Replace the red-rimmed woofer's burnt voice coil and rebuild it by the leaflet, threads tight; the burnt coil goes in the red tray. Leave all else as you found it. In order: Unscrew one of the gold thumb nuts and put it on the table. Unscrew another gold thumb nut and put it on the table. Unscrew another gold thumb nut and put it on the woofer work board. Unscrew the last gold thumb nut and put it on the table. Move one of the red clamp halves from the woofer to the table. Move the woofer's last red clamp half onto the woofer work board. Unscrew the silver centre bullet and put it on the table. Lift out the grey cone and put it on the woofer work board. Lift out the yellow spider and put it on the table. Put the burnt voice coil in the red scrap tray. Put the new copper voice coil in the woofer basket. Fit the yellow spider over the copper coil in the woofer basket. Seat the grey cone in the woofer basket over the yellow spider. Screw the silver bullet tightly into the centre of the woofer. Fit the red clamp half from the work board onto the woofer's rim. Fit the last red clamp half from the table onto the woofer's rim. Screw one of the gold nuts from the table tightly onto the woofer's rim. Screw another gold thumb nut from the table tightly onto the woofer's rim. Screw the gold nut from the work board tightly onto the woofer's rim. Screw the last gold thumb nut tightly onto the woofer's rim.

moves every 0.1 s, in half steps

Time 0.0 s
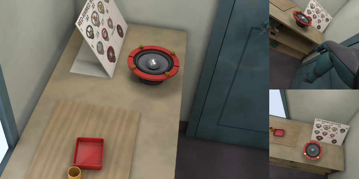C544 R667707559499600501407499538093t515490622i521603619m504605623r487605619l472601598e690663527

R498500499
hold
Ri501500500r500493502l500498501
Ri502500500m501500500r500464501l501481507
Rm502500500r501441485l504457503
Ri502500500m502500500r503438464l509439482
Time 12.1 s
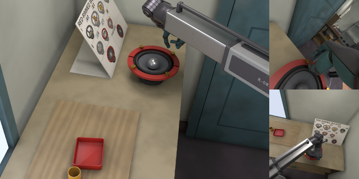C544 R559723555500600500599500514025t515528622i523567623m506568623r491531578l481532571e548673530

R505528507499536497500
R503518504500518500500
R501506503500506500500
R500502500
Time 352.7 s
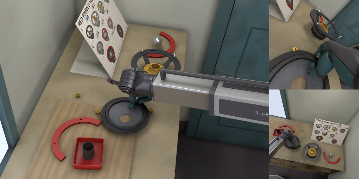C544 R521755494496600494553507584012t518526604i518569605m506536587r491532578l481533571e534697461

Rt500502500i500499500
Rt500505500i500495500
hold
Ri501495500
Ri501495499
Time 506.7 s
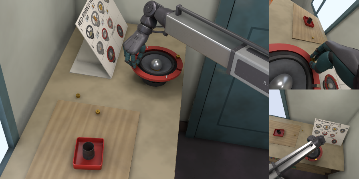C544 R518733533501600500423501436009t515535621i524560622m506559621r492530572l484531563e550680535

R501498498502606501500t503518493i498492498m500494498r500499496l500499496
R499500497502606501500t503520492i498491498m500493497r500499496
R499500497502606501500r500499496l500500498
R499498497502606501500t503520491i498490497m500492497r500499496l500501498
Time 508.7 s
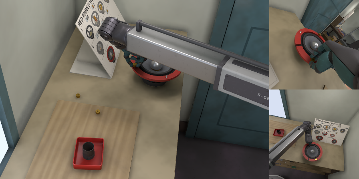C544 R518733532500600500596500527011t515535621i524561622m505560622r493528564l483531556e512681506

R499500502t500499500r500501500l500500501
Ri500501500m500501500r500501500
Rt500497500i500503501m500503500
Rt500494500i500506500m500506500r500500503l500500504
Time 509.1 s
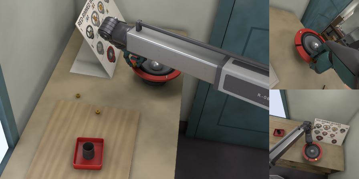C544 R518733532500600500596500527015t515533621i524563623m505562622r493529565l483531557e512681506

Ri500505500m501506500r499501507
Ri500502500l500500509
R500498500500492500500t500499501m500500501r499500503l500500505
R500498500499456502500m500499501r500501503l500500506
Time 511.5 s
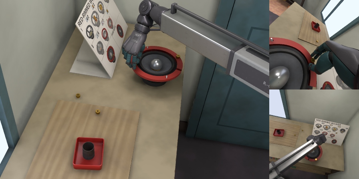C544 R518733533500600501452501412023t514529622i524567623m506566623r491532579l482532571e545680538

hold
R500498500498496499500
hold
R497500501t501503500i500497500m500498500
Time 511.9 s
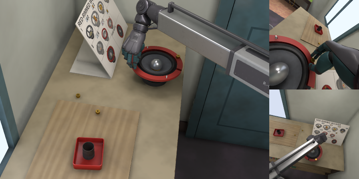C544 R518733533500600500456500410023t514529622i524567623m506566623r491532579l482532571e543680540

Rt501506500i500494500m500495500
Ri500494499m500495500
Rt500505500i500495499m500495500
Rt500505498m500497499r500499499l501500500
Rt501512496i499495499m500495498r500499496l501500497
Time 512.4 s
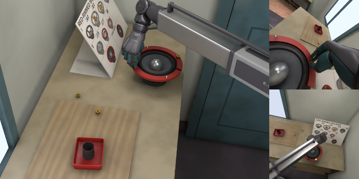C544 R518733533500600500456500410012t515534622i524561622m506561623r491532578l482532571e543680540

R500500500500506500500t501513495i498494499m500495497l502499496
R501500498500544500500t502514494i498493498m500494497r500499496
R499500497503584499500r500499496l502500496
R501498498503602499500t502516494i499491498m499493498r500499496l502500496
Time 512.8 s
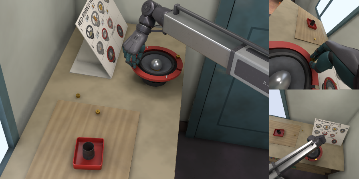C544 R518733533501600500429501429009t515535621i523560622m506559622r491530575l483531566e550680535

R501498498502604501500t502518493i499490497m499492497r500499496
R499498497501608503500t503520491i498489497m499491496r500499496l501499496
R499498497502608501500t503521491r500499496l500499496
R499498497502606501500t504519493i498492498m500492497r500499496
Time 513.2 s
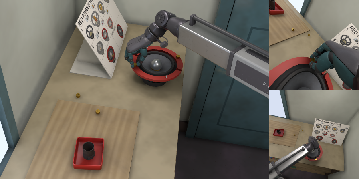C544 R518733533501600499400501491008t514536621i524559622m506559622r492529571l484531562e561680517

R498498499504606500500t503516494m500494497r500499496l500500498
R498498499504606500500t504514495i499494499m500495498r500499496l500501498
R498498499504604500500t503511496i499495499m500496498r500500496
R498498499504606500500t503508497i499497499m500497499
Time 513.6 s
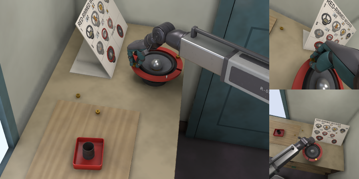C544 R518733532500600499424501565008t514536622i524559622m506559622r492528567l483531558e558679498

R498498499503606499500t502507498i499497499m500498499
R497498501503606499500t502506498r500501498l501500501
R497498501504608497500t502508498i499495499m500496499l501500502
R497498501504606497500t502510496m500495498l501500501
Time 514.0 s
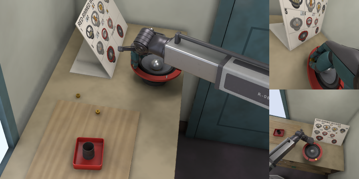C544 R518733532499600499503501600009t515535622i524560622m506560623r492529565l483531557e541680489

R496500503504606497500t502511496i499494498r500500498
R496500503502606496500t502510496m500496498
R498500504501604498500t502509497i499495499
R499500502501606498500t503514494i498493498m500494497
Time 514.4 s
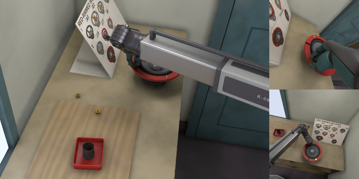C544 R518733532499600500573501569009t515535622i524560622m506560622r492529565l483531557e521680496

R499500502499600497500t502513495
R498498504497560496500t500505498i500497499m500498499r500500499
R499498502499522497500t499499500i500500499m500501500r500500501l500500501
Ri500501500m500501500r499500500l500500501
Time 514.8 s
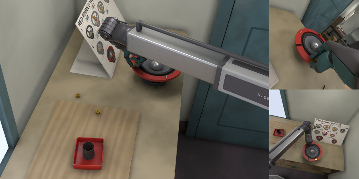C544 R518733532500600500596500527010t514535622i524560622m506560622r492529565l483531557e512681506

Rt500499500i500501500m500501500r500500499l501500500
Rt500499500i500501500m500501500r500500499l500500499
Rt501497500i500503500m500503500
Rt501496500i500504500m500505500
Ri500503500m500503500l500500501
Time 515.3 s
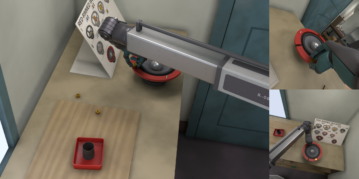C544 R518733532500600500596500527015t515533622i524563622m506563622r492529565l483531557e512681506

Rt500497500i500502500m500502500r500501506l500500502
R499500502500492500500m500501500r499501507l500500509
R500500500498456499500r499501505l500500506
R500500500498418499500r499502507l500501509
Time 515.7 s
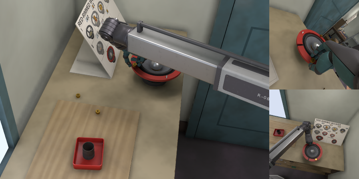C544 R517733532500600500591500541021t515529622i524566622m506566623r492530572l483531563e514681503

R503498499499400502500r500500504
R503498499499394502500i500501500r500501504l500501506
R501498498500394500500i500501500r500501502l500501502
R501498498502394501500i500500501l500501502
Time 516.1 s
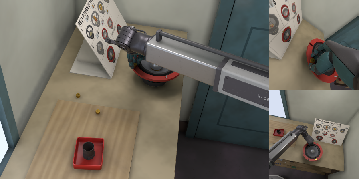C544 R518733532501600499546501589022t515529622i524566622m506566623r491531577l483531568e531680491

R503498499501394503500l500501502
R503498499499394502500
R502500501499392502500
R502500501498392504500
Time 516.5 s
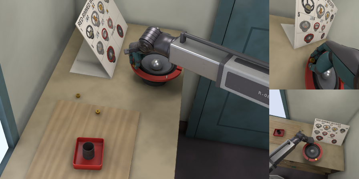C544 R518732532502600499459501591022t515529622i524566623m506566623r491532578l482532569e551679492

R501498503498394504500l500500501
R501498503498394504500
R501500503498392504500
R498500504498394504500
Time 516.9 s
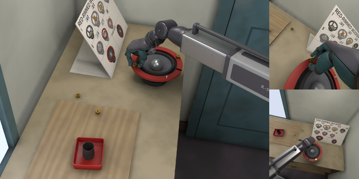C544 R518732532502600500410501544022t515529622i524566623m506566623r491532578l482532570e562679507

R498500504496396503500
R499502502496394500500
R499502502497392501500
R498502504497394501500
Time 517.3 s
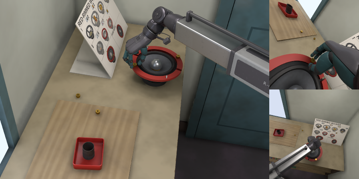C544 R518732532500600501410501457022t515529622i524566623m506566623r491532578l482532570e557680527

R498502504496394500500
R498500504496402498500
R499498502496438498500
R498498499496476498500
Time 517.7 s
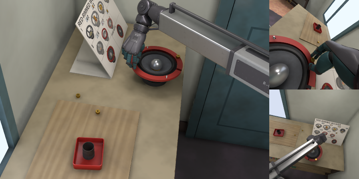C544 R518733533500600501454500411022t515529622i524566623m506566623r491532578l482532570e543680539

R498500499
hold
Rt500501500i500497499m500499500
Rt500504500i500494499m500496500
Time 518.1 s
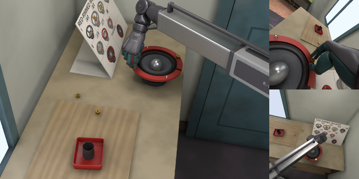C544 R518733533500600500456500410022t515529622i524565623m506566623r491532578l482532570e542680540

hold
Rt500504500i500497500m500496500
Rt500504500m500496500
Ri499498500
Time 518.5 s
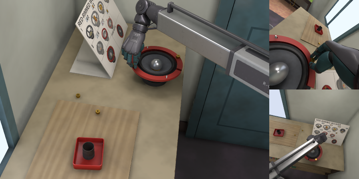C544 R518733533500600500456500410013t515533622i524561623m506561623r491532578l482532570e542680540

Rt501506498i499499500m500498499r500499498
Rt501512496i499496499m500496498r500499496l501499497
R500500500500508500500t502514494i499494499m500494497l501499496
R500500500500544500500r500499496l502499496
R499500497502584501500t502515494i499492498m500492497r500499496l502500496
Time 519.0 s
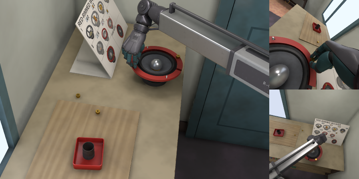C544 R518733533500600500450500413009t515536621i524560622m506560622r491531575l483531567e546680538

R499498497502602501500t502516494i498491498m500492497r500499496l501500496
R501498498502606501500t502519492i498491497m499491496r500499496l501499496
R501498498502606501500t503520491r500499496l500499496
R499498497502606501500t503519492i498492498m499492497r500499496l500500496
